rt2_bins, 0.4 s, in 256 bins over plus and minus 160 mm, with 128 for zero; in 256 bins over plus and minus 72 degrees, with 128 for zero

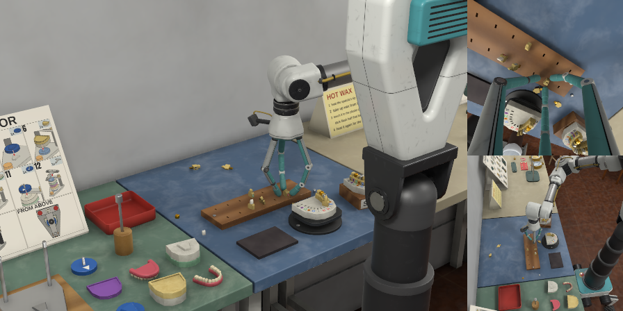R 502 -149 33, 0 0 -100, 3 -100 0, 24, tips 0 -18 199, 16 9 199, -16 9 199. Base. Camera -753 878 869, 74 -52 -42, -58 -82 -1

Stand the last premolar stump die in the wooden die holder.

0 124 121 149 128 128 125 224 128 127 129 130 129 129 125 130 129 128 128 128
